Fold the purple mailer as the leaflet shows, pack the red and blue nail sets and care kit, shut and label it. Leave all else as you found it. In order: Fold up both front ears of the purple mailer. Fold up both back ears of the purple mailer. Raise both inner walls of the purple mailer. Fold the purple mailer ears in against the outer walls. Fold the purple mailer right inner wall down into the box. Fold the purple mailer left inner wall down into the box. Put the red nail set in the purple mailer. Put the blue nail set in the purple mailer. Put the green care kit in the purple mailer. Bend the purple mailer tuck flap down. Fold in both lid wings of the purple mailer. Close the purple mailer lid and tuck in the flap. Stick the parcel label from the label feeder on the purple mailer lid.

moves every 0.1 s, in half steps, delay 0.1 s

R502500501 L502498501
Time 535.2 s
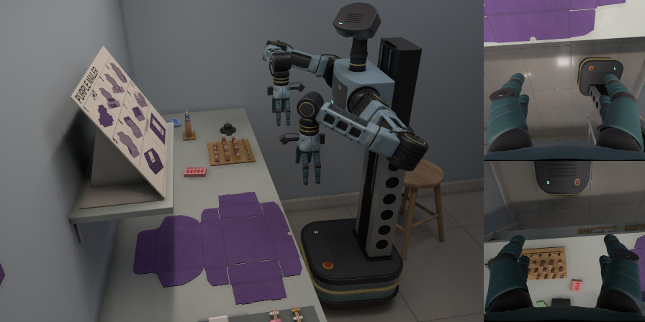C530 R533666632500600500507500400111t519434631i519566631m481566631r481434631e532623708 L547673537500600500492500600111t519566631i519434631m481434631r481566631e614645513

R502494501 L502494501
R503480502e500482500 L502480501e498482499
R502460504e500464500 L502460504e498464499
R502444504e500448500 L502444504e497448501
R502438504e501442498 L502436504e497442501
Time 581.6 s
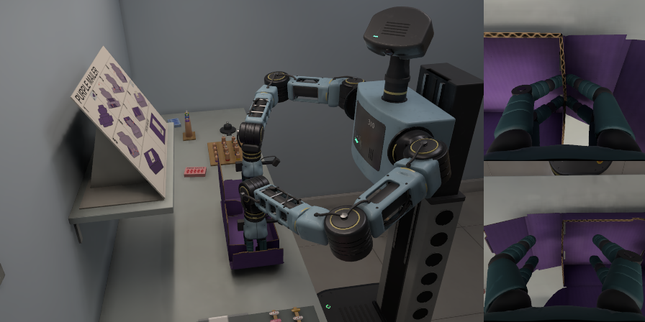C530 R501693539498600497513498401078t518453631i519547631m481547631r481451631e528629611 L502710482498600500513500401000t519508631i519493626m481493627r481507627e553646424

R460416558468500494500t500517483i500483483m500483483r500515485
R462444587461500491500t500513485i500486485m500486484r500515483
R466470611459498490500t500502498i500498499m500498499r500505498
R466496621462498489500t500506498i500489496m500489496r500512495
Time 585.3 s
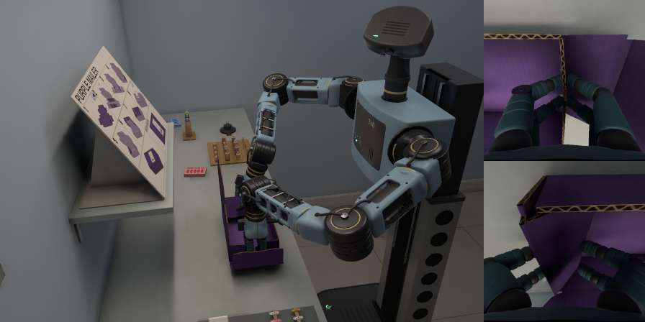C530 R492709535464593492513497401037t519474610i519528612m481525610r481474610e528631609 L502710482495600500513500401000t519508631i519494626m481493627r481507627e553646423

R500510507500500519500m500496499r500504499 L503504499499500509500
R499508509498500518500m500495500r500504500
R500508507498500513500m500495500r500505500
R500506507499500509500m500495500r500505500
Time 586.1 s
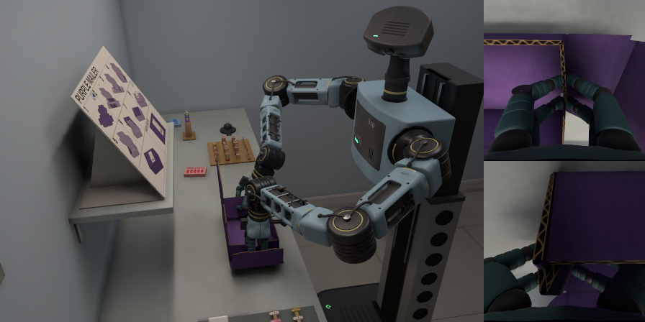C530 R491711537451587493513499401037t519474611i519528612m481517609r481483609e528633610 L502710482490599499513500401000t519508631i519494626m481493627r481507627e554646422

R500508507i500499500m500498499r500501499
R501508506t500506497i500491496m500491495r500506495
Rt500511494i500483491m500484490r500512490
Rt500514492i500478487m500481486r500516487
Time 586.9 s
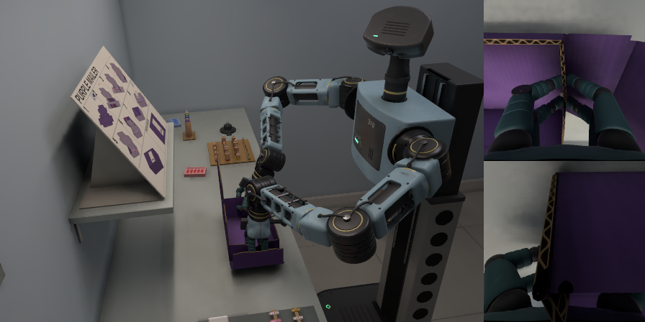C530 R491713538450587494513500401016t519485606i519518608m481513607r481489606e529634610 L502710482490599499513500401000t519508631i519494626m481493627r481507627e554646422

R501502503497498501500t500499499i500492495m500489492r500510494
R503508502491498499500t500498501i500495497m500491494r500508496
R503514502t500497501i500497498m500493495r500507497
R503520502497498498500t500497501i500498499m500494496r500505498
R503524502503500499500t500497501i500499499m500494497
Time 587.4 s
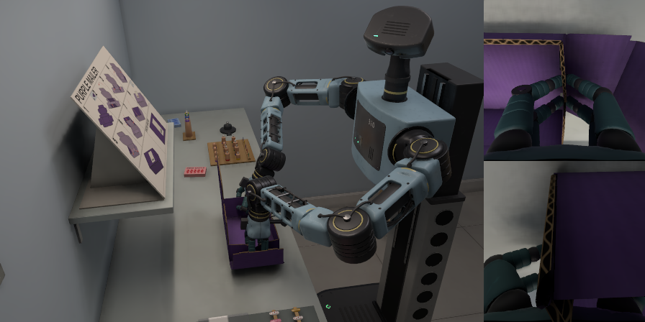C530 R491713538450586491513496401018t519483607i519518609m481513607r481489605e529634611 L502710482490599499513500401000t519508631i519494626m481493627r481507627e554646422

R503528502506500499500t500497501i500500499m500495497r500504499
R503530502506498502500i500501500m500495498r500503500
R503532502506498502500m500496499
R502532501m500497499
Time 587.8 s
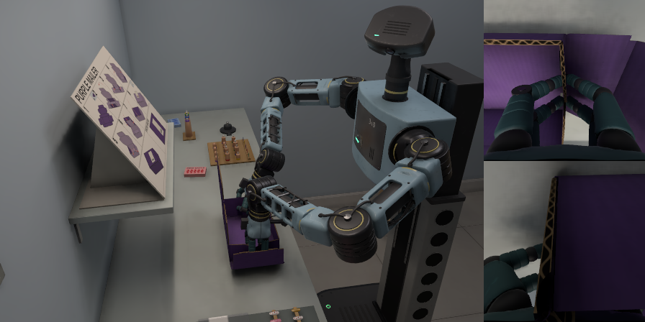C530 R491714538452587493512498401021t519480608i519518608m481512606r481489605e529634610 L502710482490599499513500401000t519508631i519494626m481493627r481507627e554646422

R499528502503500507500
R499524502
hold
Ri500501501
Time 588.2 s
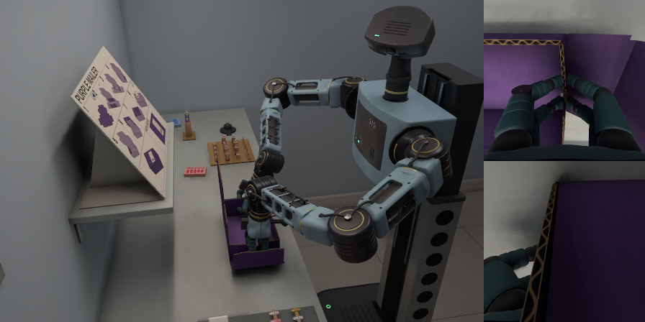C530 R492715538453588495512501401022t519480608i519519608m481510606r481488606e528635609 L503710482490599499513500401000t519508631i519494626m481493627r481507627e554646422

Rr500503500
Rm500499500
Rt500499501m500499500
Rm500499500
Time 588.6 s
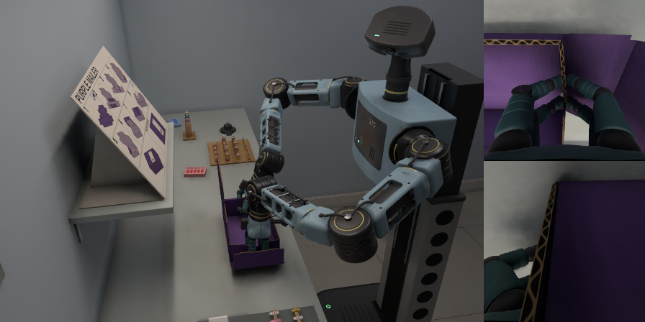C530 R492715538453588495512501401023t519480608i519519609m481510606r481488606e528635609 L503710482490599499513500401000t519508631i519494626m481493627r481507627e554646422

Rt500499500m500500499
Rt500501499i500499499m500499499r500504498
R499518502t500505496i500492495m500494495r500509494
R499514502t500508495i500488492m500490492r500513491
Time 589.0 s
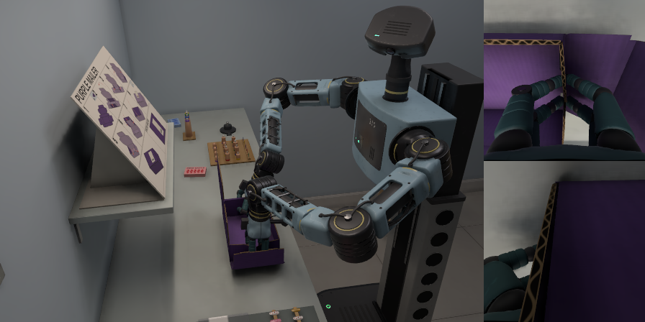C530 R492715538453588495512501401023t519479608i519519609m481510606r481488606e528635609 L503710482490599499513500401000t519508631i519494626m481493627r481507627e554646422

R500510500497498508500m500490492r500513491
R500504500495498508500t500509494i500492493m500485491r500518490
R500500500490496508500i500496497
R500494500488496507500t500505495r500518489
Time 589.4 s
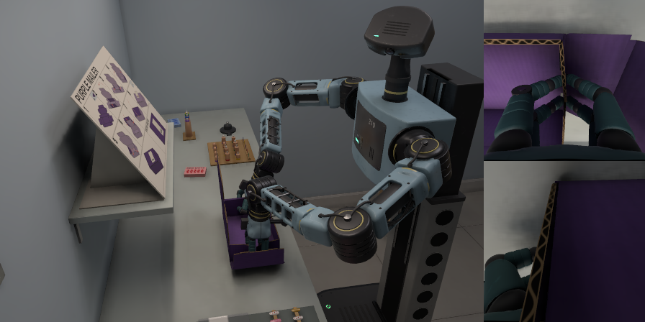C530 R492715538453588494512500401006t519487606i519509603m481508606r481489607e528635609 L502710482490599499513500401000t519508631i519494626m481493627r481507627e554646422

R498494499490498505500t500503496m500485488r500518487
R498496499492498505500m500484487
Ri500496496m500483485
hold
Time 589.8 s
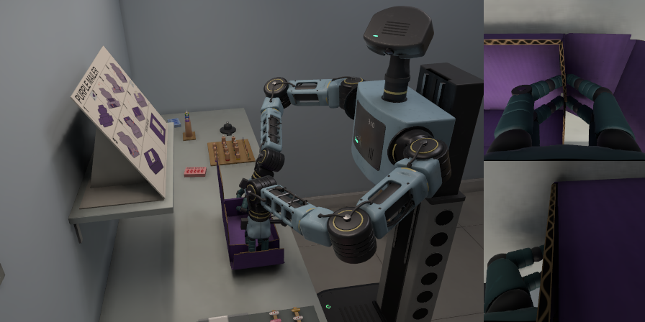C530 R491714538452587490512496401006t519487606i519510603m481509608r481490608e529635612 L502710482490599499513500401000t519508631i519494626m481493627r481507627e554646422

hold
Rt500502497 Lt500498500i500507497m500509496r500490496
Ri500497497r500518485 Lt500511504i500493505m500495504r500505504
Rm500483484 Lt500533506i500468510m500471509r500527508
Lt500544503i500447507m500448506r500549506
Lt500543499i500447501m500446501r500552501
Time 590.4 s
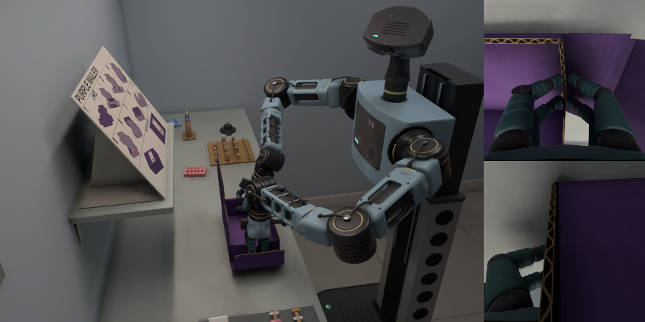C530 R491714538452587490513495401006t519487606i519510603m481509608r481490608e530635612 L502710482490599499513500401004t519512633i519492628m481491628r481509629e554646422

Lt500532495m500462496r500539497
Lt500520494
Lt500514495r500509497
Lt500509497
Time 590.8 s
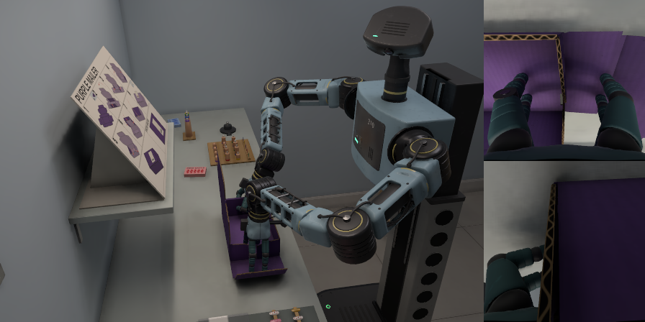C530 R491714538451587489513495401006t519487606i519510603m481509608r481490608e530635612 L502711482490599499513500401105t519560633i519439633m481438633r481560633e554646422

Rt500502498 Lt500502499
Rm500483483 Lt500498501i500500499m500501500r500499500
Rr500518484 L501478503499500497500t500485501i500511500m500512500r500488500
L499446509500500493500
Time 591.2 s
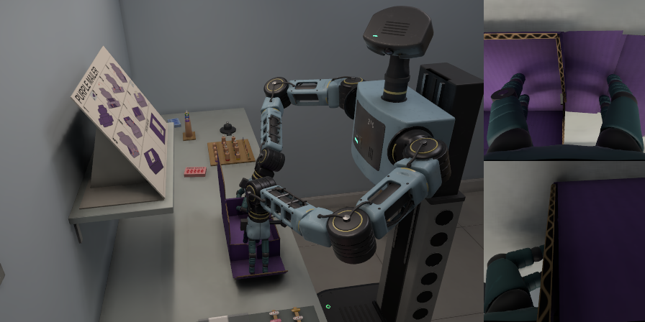C530 R491714538451587489513495401006t519487606i519510603m481509608r481490608e530635612 L502711482490599499513500401111t519569630i519435631m481434631r481566631e554646422

L498414511502500489500t500488500i500511500m500511500r500489500
Ri500497498 L500396507507500490500t500489499i500510499m500510499r500490499
L507386497509500494500t500489499i500510499m500510499r500489499
L514382485514500497500t500488494i500510496m500510496r500489495e511452472
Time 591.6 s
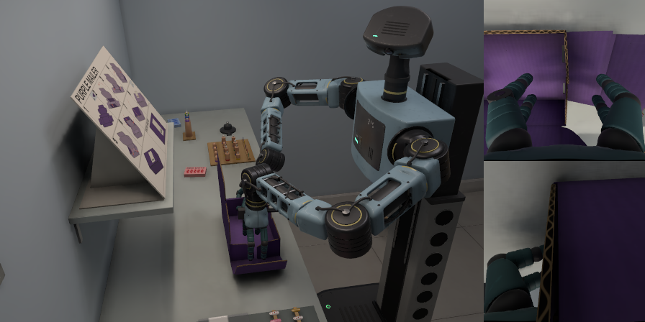C530 R491714538451587489513495401006t519487606i519510603m481509608r481490608e530635612 L502699483494600500513501401089t519553631i519447632m481448632r481553631e552642423

Rm500483482e498494496 L519398460523500501500t500486487i500511489m500511489r500488488e537464447
Rt500501499 L519424427535500501500t500484483i500516484m500517483r500483483e573480421
L514456397543500500500t500487486i500515484m500515484r500486484
L509480377546500499500t500500499i500504499m500503499r500497499
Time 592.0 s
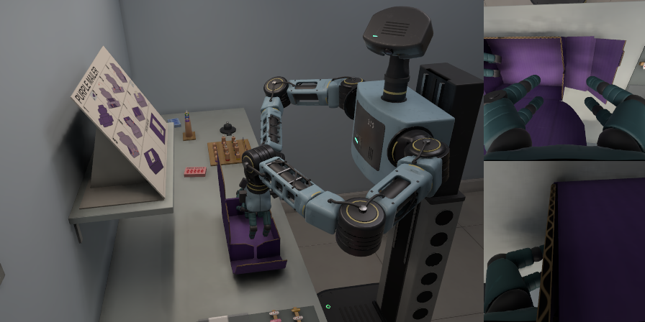C530 R491714538451587489513495401006t519487606i519510604m481509608r481490608e530634612 L504681478495599512513513402057t519535620i519461623m481462623r481537622e558636414

L501502374540502500500t500494498i500512495m500511496r500489496
L494524377532500502500t500498499i500502499m500502499r500497499
L486550390524500504500t500490494i500513493m500513493r500487493
L481574404518500502500t500488492i500517490m500517489r500483489
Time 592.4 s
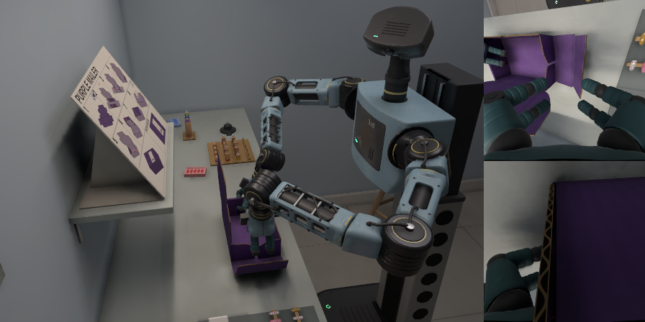C530 R491714538451587489513495401006t519487606i519509604m481509608r481490608e530634612 L504680457495593536513537408037t519527614i519473616m481473616r481526616e575637402

Rm500483481r500518483 L484592430515500503500t500500499i500500499m500499499r500501499
Ri500498498 L491602456512500503500t500506501i500493499m500493499r500508500
L495604485512500503500m500489502e500530507
L498600506512500503500
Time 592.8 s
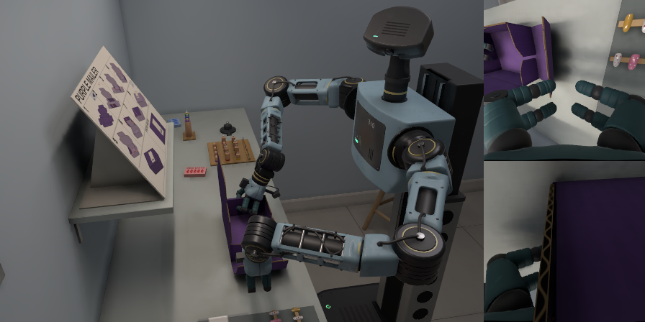C530 R491714538451587489513495401006t519487606i519509604m481509608r481490608e530634612 L501694444494588546512547412028t519523611i519479612m481479612r481521611e579641401

L497576534517498504500
Rt500501500 L493544565526498505500
L490514584533498505500
L490494592539500506500
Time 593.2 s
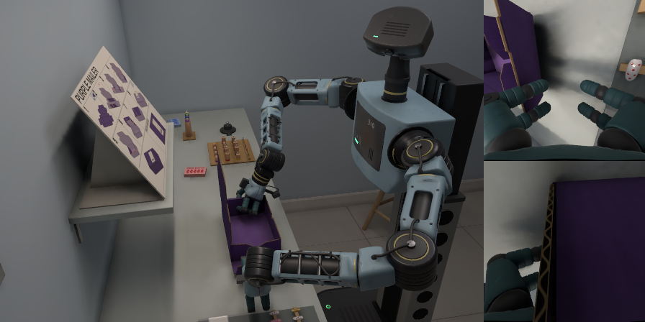C530 R491714538451587489513495401006t519487606i519509604m481509608r481490608e530634612 L500708448493583555511556418038t518527611i519473612m481473612r481527611e578647403

L490482589534500506500
L490474584528500504500
Rm500483480 L491470580518500502500
L492472578m500499500e479504515
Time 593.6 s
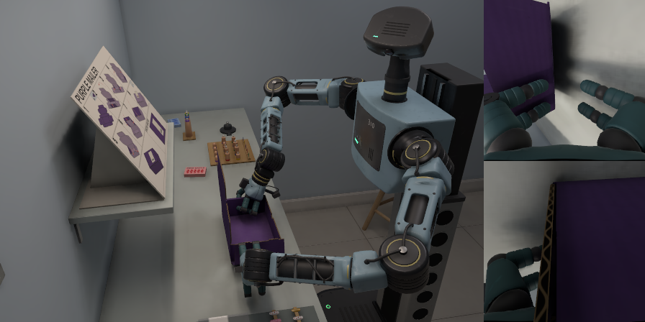C530 R491714538451587489513495401006t519487606i519509604m481509608r481490608e530634612 L498706463490570571510571431038t518527611i519473612m481473612r481527611e576651406

L492478578499500502500e470498516
L492486578488500500500m500498501e464492519
Ri500498499 L494498572467496503500
L495508563447488508500
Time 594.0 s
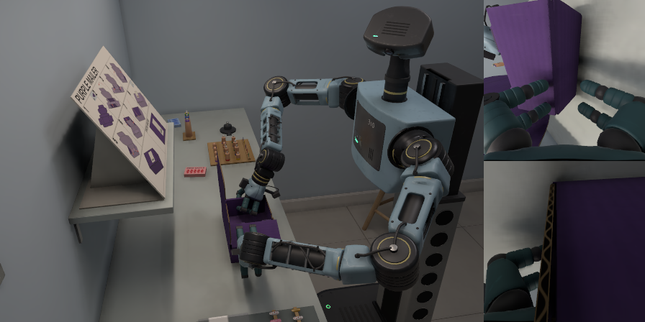C530 R491714538452587489513495401006t519487606i519509604m481509608r481490608e529634612 L497702475490568573509573433038t518527611i519473611m481473611r481527612e572652408

R502498501 L507516552430484516500
L523520539422482521500i500499501
Rr500518482 L527524525417484525500m500499500
L518526509414486530500i500499501m500501500
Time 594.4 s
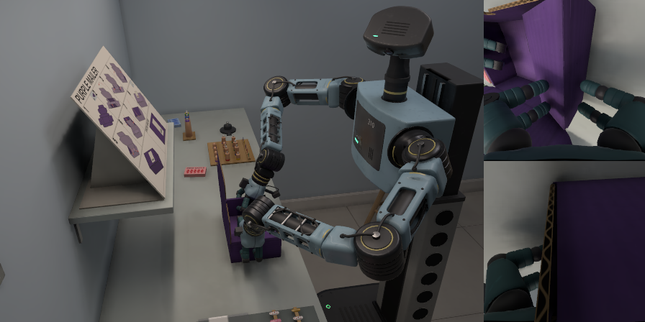C530 R491714538452587489513495401006t519487606i519510604m481509608r481490608e529634612 L497705485481589542511545411037t518527611i519473611m481472612r481527612e565647412

L506520502430490526500i500499501m500501500
L498510499457494518500m500501500
Rm500482479 Lm500499500
Rt500500501 Lm500499500
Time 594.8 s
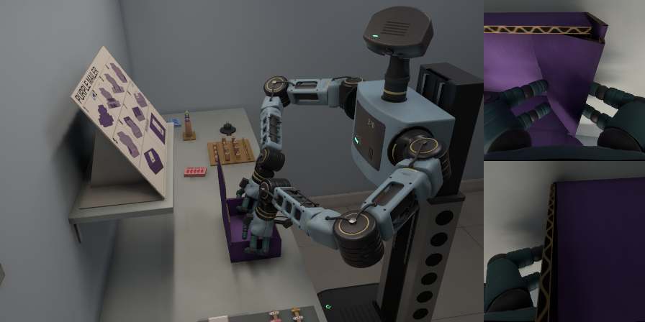C530 R491714538451587489513495401006t519487606i519510604m481509608r481490608e529634612 L499709486466594503514508401038t518527611i519473612m481473612r481527612e556646419

L501500498497500501500
hold
Rt500501499
L501502498499500502500t500497497m500503497
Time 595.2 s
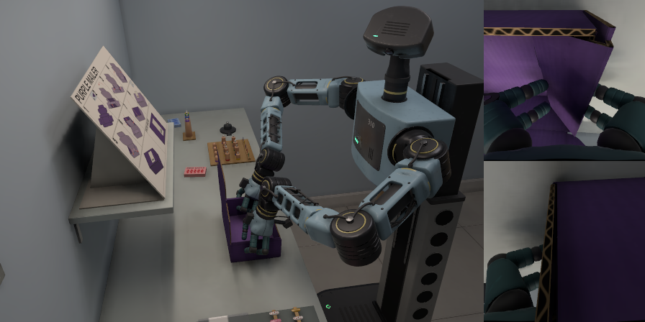C530 R491714538451587489513495401006t519487607i519510604m481509608r481490608e530634612 L499709486466594500514505401038t518527611i519472612m481472612r481527612e556646420

L501504498494500506500t500497498
L501506496488500511500t501500500
L502508494488500514500t500501501m500504499
Rt500500501 L502508494492500516500m500505500
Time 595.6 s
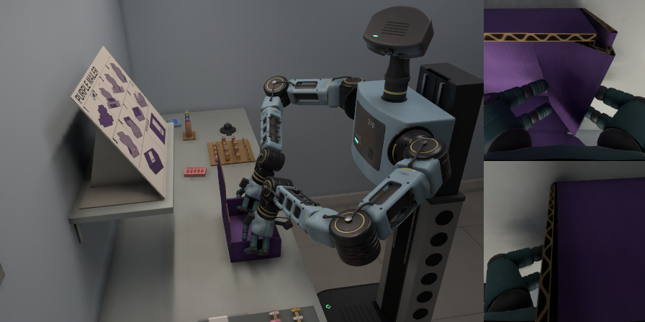C530 R491714538451587489513495401006t519487607i519510604m481509608r481490608e530634612 L498709485462592496514502401037t519526610i519472612m481475609r481527612e555646420

L503508492495500518500m500505500
L503508492496500517500m500505500
Rt500501499 L503508492498500513500m500505500
L503506492499500509500m500505500
